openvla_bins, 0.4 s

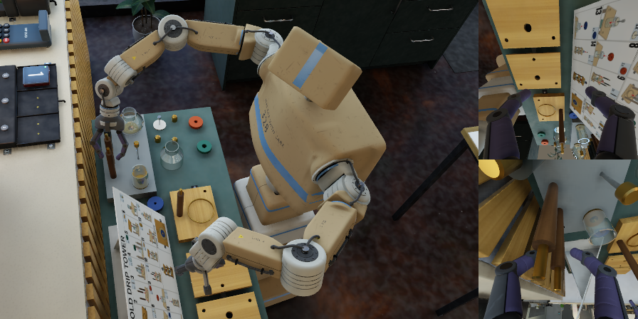R -431 -14 1517, -12 89 44, 99 9 10, 38, tips 0 -28 146, 0 27 146. L -114 311 1294, -17 39 91, -96 14 -24, 90, tips 0 53 146, 0 -53 146. Base. Camera 1436, 13 -54 -83

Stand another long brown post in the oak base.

127 129 129 128 127 126 59 128 132 128 128 123 128 128 128 128 128 128 128 182 128 128 128 128 128 128 128 128 128
